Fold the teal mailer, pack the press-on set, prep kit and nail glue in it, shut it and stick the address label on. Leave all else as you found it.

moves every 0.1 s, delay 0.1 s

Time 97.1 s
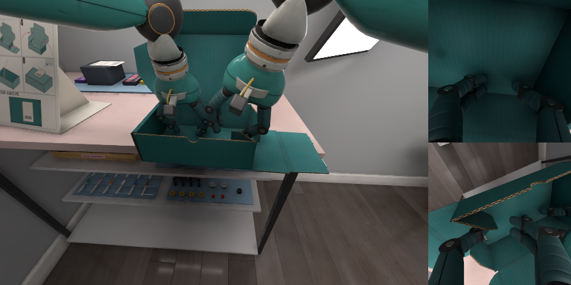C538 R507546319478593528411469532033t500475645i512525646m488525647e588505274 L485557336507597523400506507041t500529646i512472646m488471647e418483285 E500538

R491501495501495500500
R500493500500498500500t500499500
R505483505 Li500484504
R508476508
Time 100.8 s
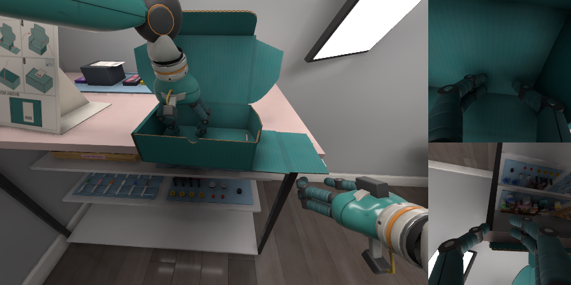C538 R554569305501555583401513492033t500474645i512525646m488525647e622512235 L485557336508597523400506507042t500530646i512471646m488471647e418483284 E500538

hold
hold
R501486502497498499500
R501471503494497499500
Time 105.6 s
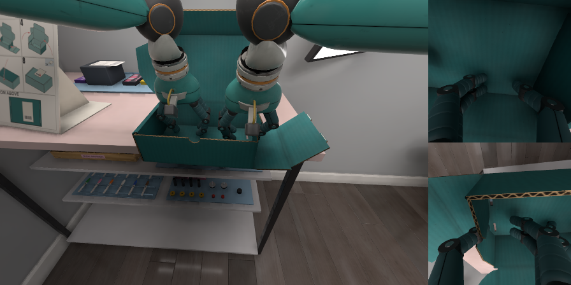C538 R517552325505593538401500511034t500474645i512525647m488525647e585497279 L485557336507597524400506506042t500530646i512471646m488471647e419483285 E500538

hold
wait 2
R500502500
hold
R500501501 Lt500501500
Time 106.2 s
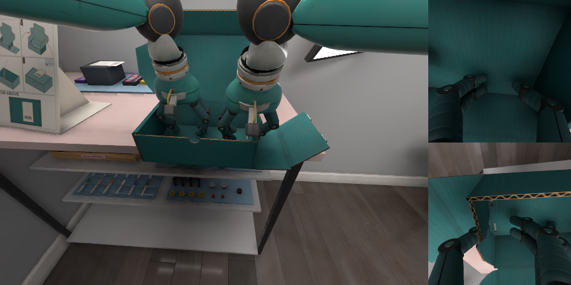C538 R517552325504593538401500511034t500474645i512525647m488525647e586497279 L485557336507597524400506506042t500530646i512471646m488471647e418483285 E500538

hold
Rt500499501
R502494501499501501500t500493501i500506500m500506500e503493502
R507480501498503501500t500492501
R510470501497507503500t500493500
R512467502495514507500t500498500
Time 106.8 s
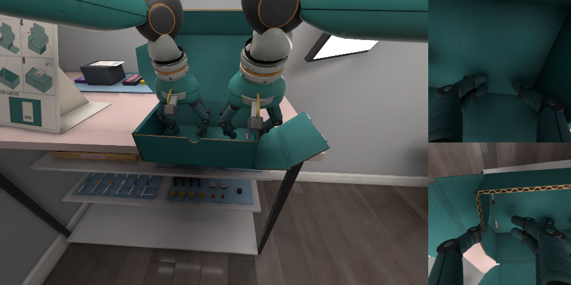C538 R518548325504593537401499513043t500469646i512529647m488529647e587494279 L485557336507597524400506506042t500530646i512471646m488471647e418483285 E500538

R512473502491522511500
R512484502487530515500t500502500
R512494502485536518500
R512497503485538519500
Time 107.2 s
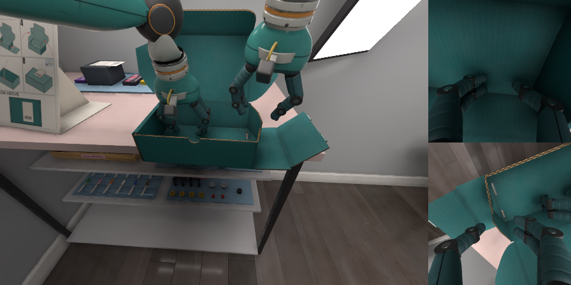C538 R523537325499597524411488544047t500467646i512531647m488531647e591492279 L485557336507597524400506506042t500530646i512471646m488471647e418483285 E500538

R513499502484539519500
R513500502484540519500
R513501502485539519500
R511503502486536518500
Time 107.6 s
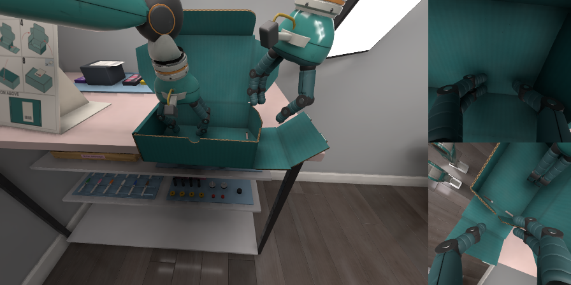C538 R528535324479598507455484588046t500468646i512531647m488531647e596498274 L485557336507597524400506506042t500530646i512471646m488471647e418483285 E500538

R509510501488530515500
R506520501491521511500
R503528501494513507500
R501532502496509504500
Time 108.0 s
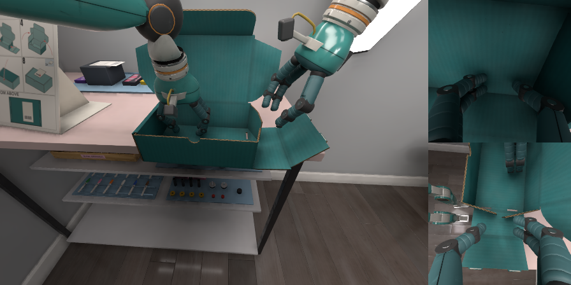C538 R531539324460592504500496600046t500468646i512531647m488531647e601505266 L485557336507597524400506506042t500530646i512471646m488471647e418483285 E500538

R500526502498506502500
R500513501
R500504501
hold
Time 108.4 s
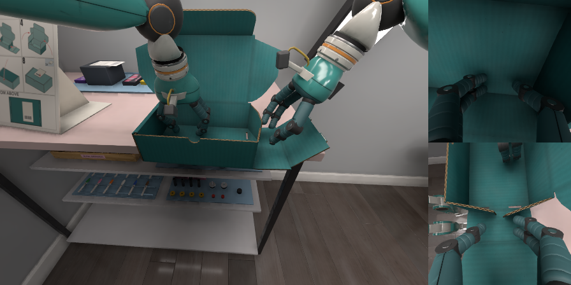C538 R531549324457590504510500599046t500468646i512531647m488531647e601511263 L485557336507597524400506506042t500530646i512471646m488471647e418483285 E500538

hold
R491501503t500492500i500507500m500508500
R483501504t500484500i500516500m500516500
R479502504t500477500i500523500m500523500
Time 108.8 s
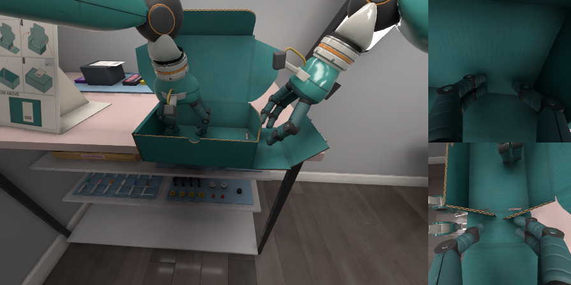C538 R529549324457590504510500600053t500464646i512534647m488534647e600511263 L485557336507597524400506506042t500530646i512471646m488471647e418483285 E500538

R479502503500500501500t500477499i500527499m500523500
R479501503i500524497
R479501504t500489499i500519497
R478501504t500491499i500515497
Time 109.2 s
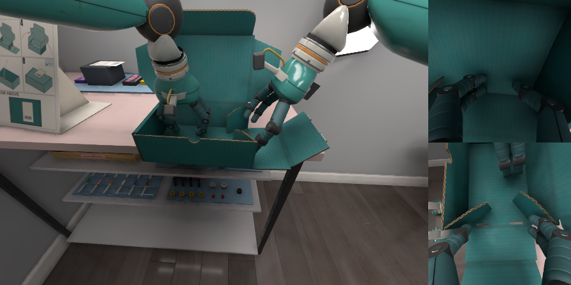C538 R520549325456590504510500600101t500441646i512560647m488559647e594512266 L485557336507597524400506506042t500530646i512471646m488471647e418483285 E500538

R479501503t500493499
R483502503t500495498i500507498
R486502504i500506498
R490502503t500494498 Li500475503
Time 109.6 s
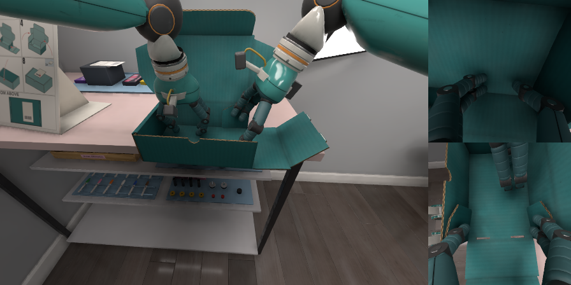C538 R513549326456590505510500599106t500439646i512563647m488560647e589512269 L485557336507597524400506506042t500530646i512471646m488471647e418483285 E500538

R493501503i500507497
R494501503
Ri500507498
R495502502
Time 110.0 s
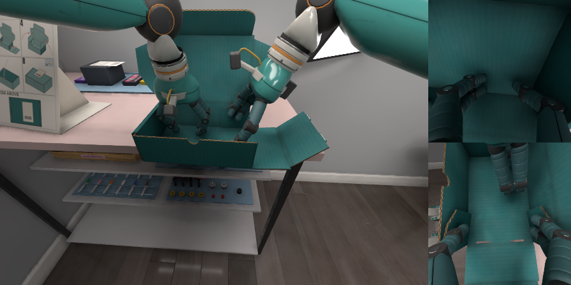C538 R512549326456590505510499599105t500438645i512560647m488560647e587512269 L484557336507597524400506506042t500530646i512471646m488471647e418483285 E500538

Ri500509497
R495502502t500495499
hold
R495502502
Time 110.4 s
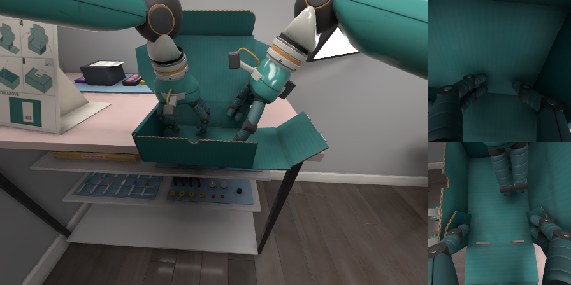C538 R511549326456590505510499599105t500438645i512560647m488560647e587512269 L485557336507597524400506506042t500530646i512471646m488471647e418483285 E500538

R494502502i500510497
hold
R495502502t500495499i500511497
R495502502
hold
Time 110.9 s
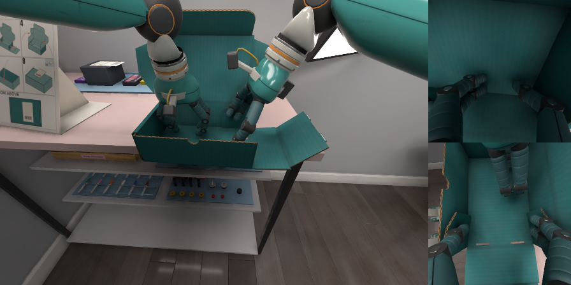C538 R511549326456590505510499599104t500438645i512559647m488560647e587512270 L484557336507597524400506506042t500530646i512471646m488471647e418483285 E500538

hold
Rt500494499i500512497
R497502502t500501500i500502499m500497500
R502501502t500511500i500490499m500489499
R508501501t500512500i500489500
R513501501i500488500m500489500
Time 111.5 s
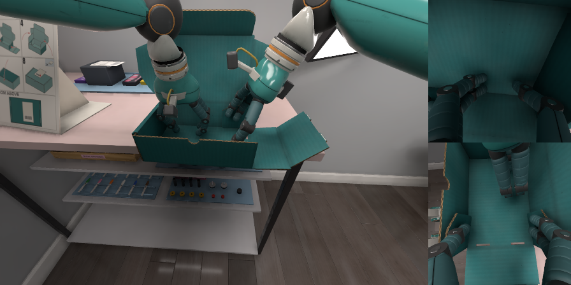C538 R511549326456590505510499599098t500441646i512557647m488556647e587512270 L485557336507597524400506506042t500530646i512471646m488471647e418483285 E500538

R516501500t500505500i500487500m500487500
R517499499t500503500i500488500m500488500
R519497498t500504500i500495500m500495500
R521496496t500507500i500496500m500496500
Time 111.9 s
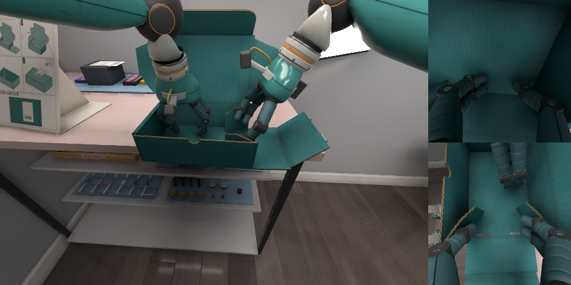C538 R517549325456590505510500600072t500452646i512541646m488541646e591512268 L485557336507597524400506506042t500530646i512471646m488471647e418483285 E500538

R522495494500502500500t500508500
R520493489502506501500t500503500i500494500m500494500
R519492482505511502500t500517498i500484498m500484498e530504474
R516492473509518503500t500504500i500497500m500498500
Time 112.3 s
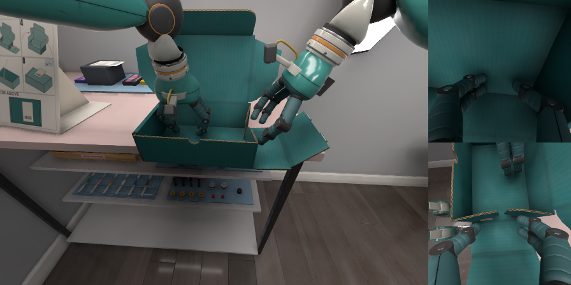C538 R526546322456589508514498599061t500459646i512537647m488537646e600512262 L485557336507597524400506506042t500530646i512471646m488471647e418483284 E500538

R512492466511525504500t500501500i500504500m500504500
R510495463513529505500t500494501m500508501
R509500464514531506500 Lt500502499
R509507468515531506500t500498500
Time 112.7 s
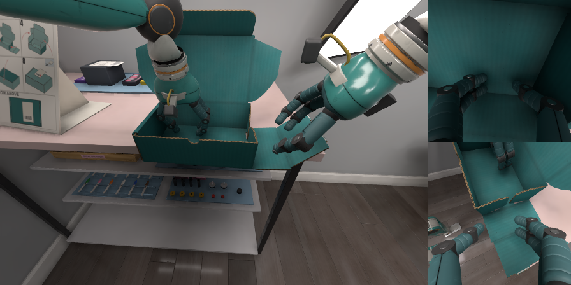C538 R533543309460584538547484586054t500464646i512535646m488535646e612518244 L485557336507597524400506506042t500530646i512471646m488471647e418483285 E500538

R508514472514530506500
R508519478514530506500
R509524484514530505500 Lt500503500
R509529492513527504500e466525441 Lt500503501
